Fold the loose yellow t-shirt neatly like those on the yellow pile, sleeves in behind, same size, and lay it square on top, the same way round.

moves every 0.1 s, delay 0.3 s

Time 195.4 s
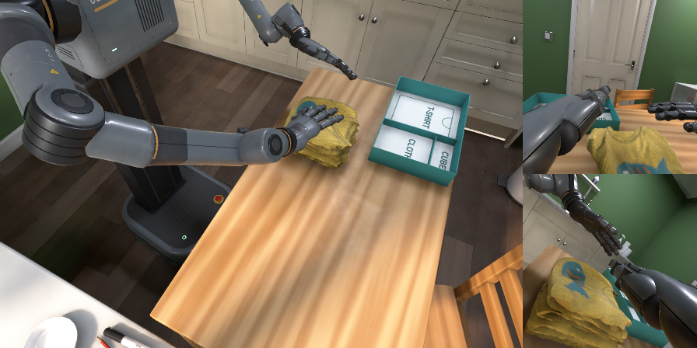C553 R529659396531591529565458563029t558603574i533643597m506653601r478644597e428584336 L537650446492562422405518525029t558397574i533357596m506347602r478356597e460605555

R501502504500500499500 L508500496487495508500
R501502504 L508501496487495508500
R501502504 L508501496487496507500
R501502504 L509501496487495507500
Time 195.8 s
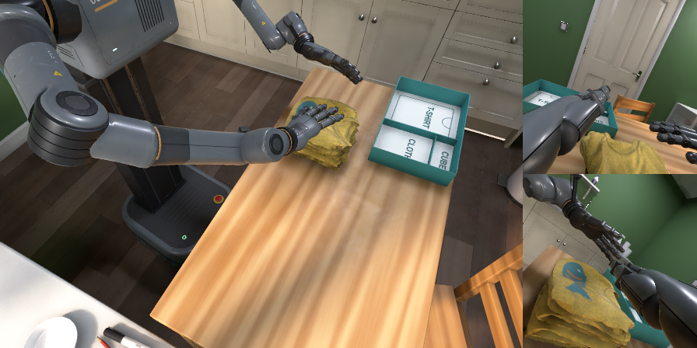C553 R529660398531590530565457562029t558603574i533643597m506653601r478644597e429585336 L541649444491544411402511516029t558397574i533357596m506347602r478356597e459612552

R501502503 L509500496487495508500
R501502503501500499500 L508501496488496508500
R501503505 L505507496492496505500
R502504506 L503513495496496502500
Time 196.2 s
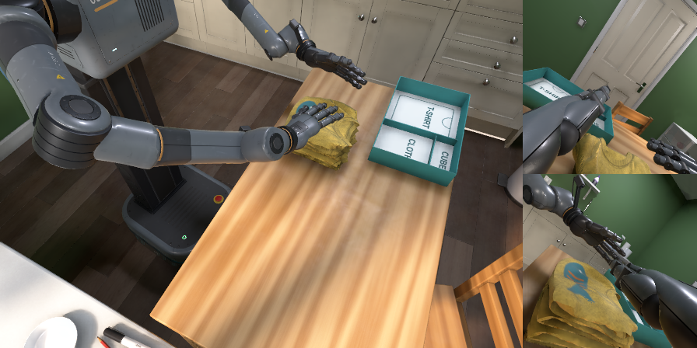C553 R530661400531590530565457562029t558603574i533643597m506653601r478644597e429588337 L544649442493525403400502508029t558397574i533357596m506347602r478356597e458620547

R502505506 L502516495497496501500
R502505506 L501517496497496502500
R502504505 L501517496498496502500
R502504505501500499500 L502516495498496501500
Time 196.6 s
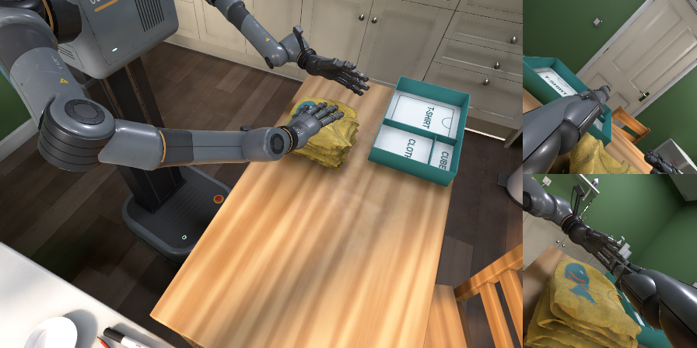C553 R531662402532590531565456562029t558603574i533643597m506653601r478644597e429590338 L547652439497511401400494502029t558397574i533357596m506347602r478356597e456627542

R502504506 L502516495498496501500
R501504506 L501515495498496501500
L499509493
R500501501 L497503492
